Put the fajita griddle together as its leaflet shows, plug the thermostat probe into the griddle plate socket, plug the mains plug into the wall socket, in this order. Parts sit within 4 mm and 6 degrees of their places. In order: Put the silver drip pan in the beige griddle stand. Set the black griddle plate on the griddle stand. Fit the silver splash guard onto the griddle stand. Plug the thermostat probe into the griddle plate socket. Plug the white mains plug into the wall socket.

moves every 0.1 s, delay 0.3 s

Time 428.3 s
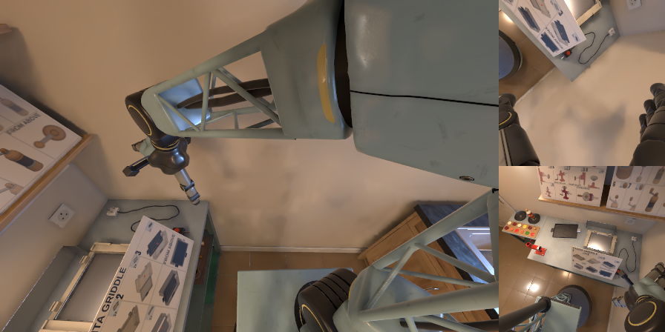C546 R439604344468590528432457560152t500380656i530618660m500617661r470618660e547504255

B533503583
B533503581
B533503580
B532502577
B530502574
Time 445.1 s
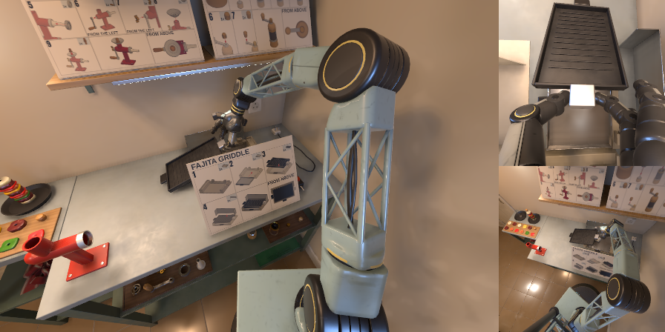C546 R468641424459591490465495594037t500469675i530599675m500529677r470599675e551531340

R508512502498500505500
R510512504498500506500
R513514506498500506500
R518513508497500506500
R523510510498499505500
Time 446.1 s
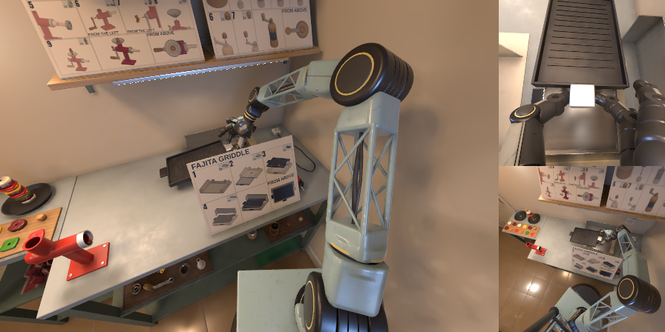C546 R477650427448584485465495593037t500469675i530599675m500529677r470599675e562539348

R527498511
R526498511
R527498511
R527497510
R527497511500499499500
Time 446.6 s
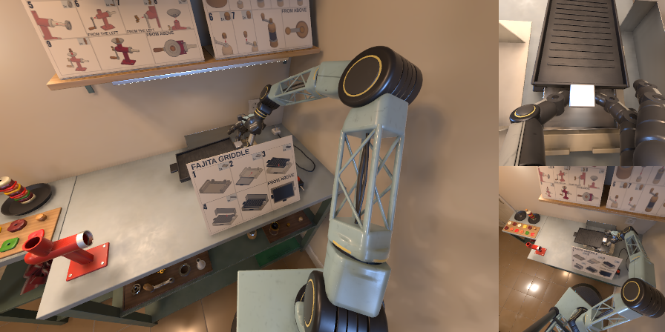C546 R489649433448584485465495593037t500469675i530599675m500529677r470599675e568540348

R526497510
R524498510e511506503
R518497507500500500500
R512497504
hold
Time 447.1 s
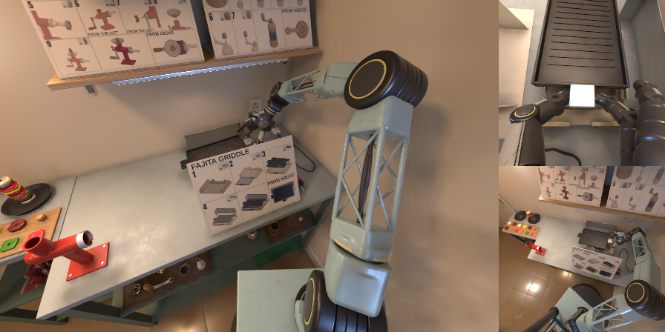C546 R502649438449584484464495593037t500469675i530599675m500529677r470599675e572542349

hold
hold
R507497503
R512497505
R517497507500501499500
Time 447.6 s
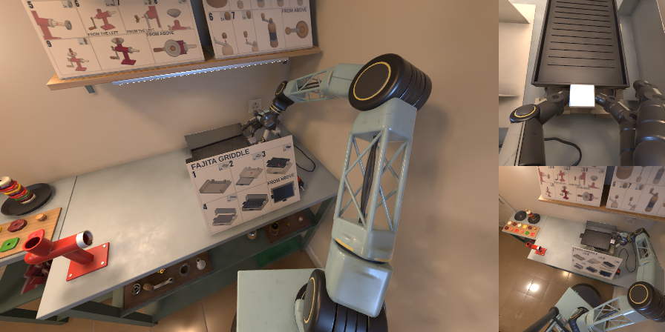C546 R506649439448584484464495593037t500469675i530599675m500529677r470599675e575544350

R517497506
R516497506501500498500
R515497506
R513497506
R510499504
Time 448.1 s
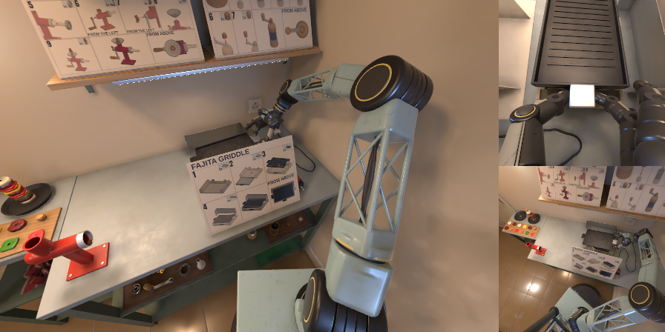C546 R512648442449584484465496593037t500469675i530599675m500529677r470599675e577545350

R508501503
R505503501
R501506500
R499508499
R499509499
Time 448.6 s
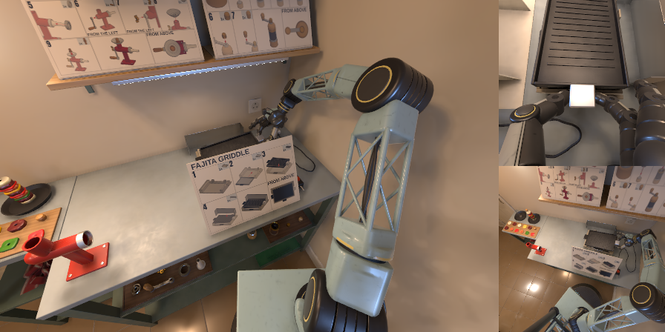C546 R517649444450585485464496593037t500469675i530599675m500529677r470599675e578546351

R499508499
R500507499
R501507500
R501507500
R501507500
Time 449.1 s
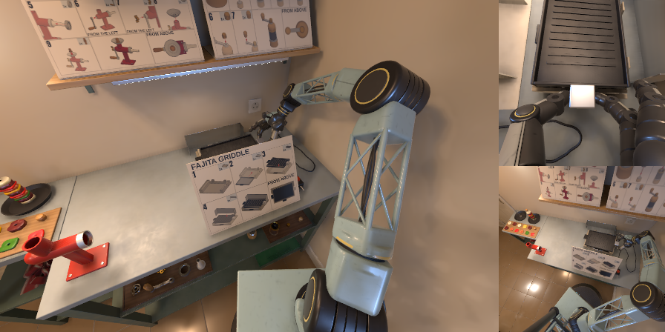C546 R517654444450585485464496593037t500469675i530599675m500529677r470599675e579548352

hold
hold
R501500500t500524491i500499500m500461483r500499500
R501499500t500509498m500486496
Rt500499500i500501500m500500501r500501500
R501499500i500501500m500501500r500501500
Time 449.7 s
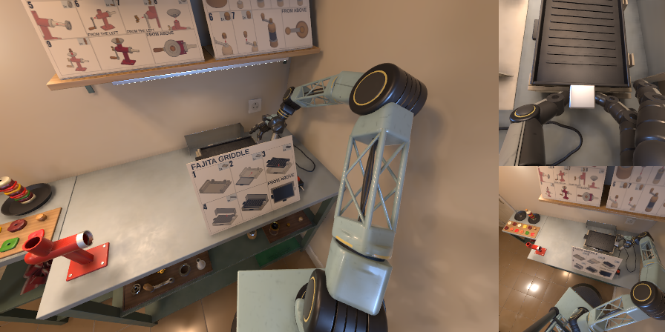C546 R517657444449585485464496593037t500469675i530598675m500529677r470598675e579549354

R502500500
R502499500t500500499m500500499
R505493501t500498500m500501500
R508486502t500493500i500508495m500506500r500508495
R511478503t500492501i500514491m500507500r500514491
R511474503t500494501i500519487r500520487
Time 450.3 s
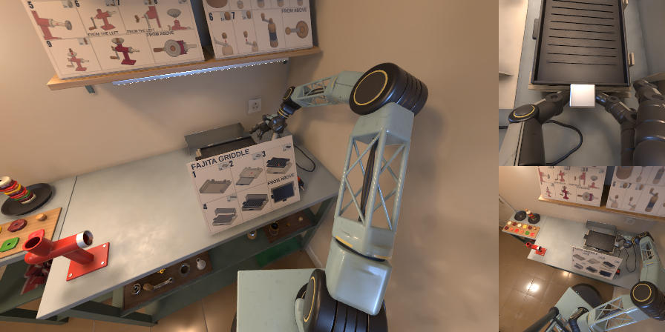C546 R518657444450585485464495593042t500467675i530599675m500532678r470599675e579549354

R508468503i500516489m500502500r500516489
R506465502i500512491r500511491
R504470501i500507494r500506495
R503480501r500505496
R501491500i500504496
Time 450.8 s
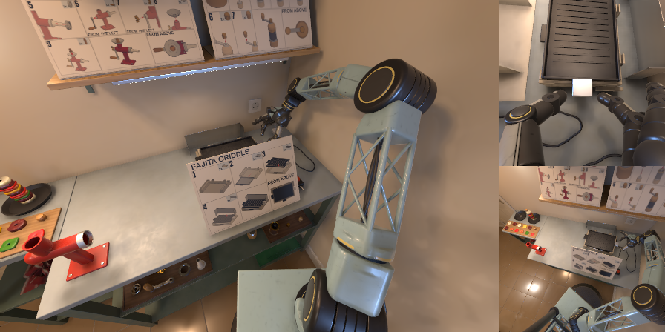C546 R523646446450585485464495593056t500460676i530617663m500539678r470618663e580546350

R500497500
Rr500501499
hold
hold
hold
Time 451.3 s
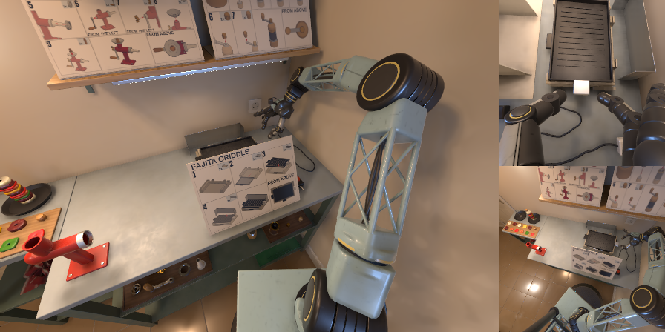C546 R524637446450585485464495593056t500460676i530621660m500539678r470625657e579543348

hold
R500500501
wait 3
Ri500503497
Rt500492503i500499501m500507502r500495504
Rt500475505i500488508m500523504r500485511
Rt500459503i500477514m500540502r500474517
Rt500456497i500478513m500541498r500472516
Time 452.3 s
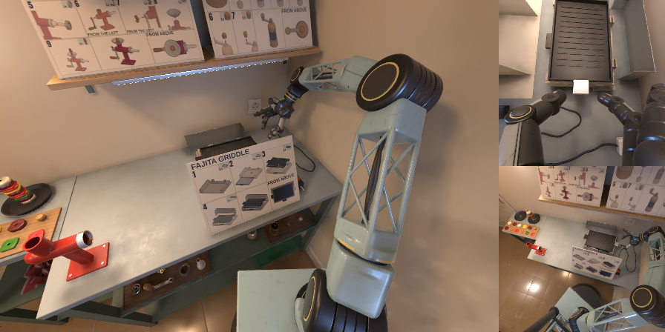C546 R524637446450585485464495593057t500460676i530621660m500539678r470624657e579544349

Rt500470496i500481510m500525497
Rt500484496i500489505m500514497
Rt500491498r500496502
Rt500496499m500504499
R499499498501501499500t500500499i500498500m500499499r500497500
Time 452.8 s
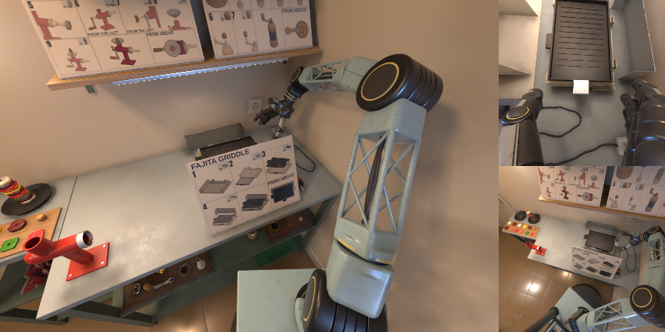C546 R524637446450585485464495593150t500412678i530594677m500585679r470593677e579544349

R496496488504501498500t500506500i500495500m500495500r500494500
R490491477508501497500t500508499i500492500m500492500r500491500
R480487470513502496500t500509499i500490500m500490500r500490500
R470487470516503495500t500510499i500490500m500490500r500490500
R459489474517503494500t500509500i500490500m500490500r500490500
